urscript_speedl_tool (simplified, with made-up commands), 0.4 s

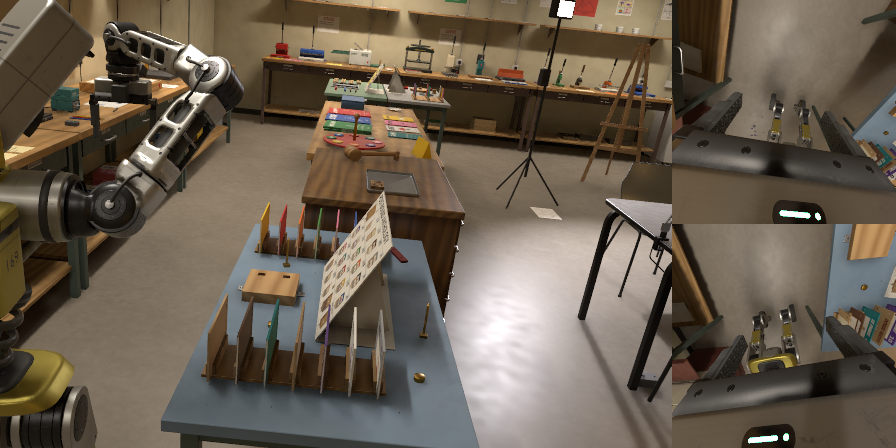R -446 307 1282, 0 100 0, 99 0 11, 110. L -792 345 1396, 0 100 0, 99 0 11, 110. Base. Camera 742, 3 35 94, 100 -10 0

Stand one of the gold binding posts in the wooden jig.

right: speedl(in_tool([0.000, 0.000, 0.000, 0.00, 0.00, 0.00]), a=5)
right: rq_move(0)
left: speedl(in_tool([0.000, 0.000, 0.000, 0.00, 0.00, 0.00]), a=5)
left: rq_move(0)
set_base([0.192, 0.000, -0.004])
